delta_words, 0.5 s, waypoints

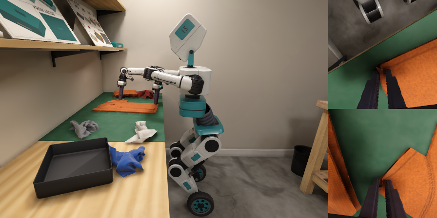R -392 427 1625, -17 99 0, -7 -1 -100, 14. L -59 428 1509, -12 99 3, -36 -1 -93, 15. Base. Camera 443, 1 31 95, 100 -2 0

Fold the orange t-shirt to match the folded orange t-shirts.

R left 1 down 3 near 10 tipaway 0 close 8 L left 4 down 4 near 9 tipaway 1 close 9 B500500500
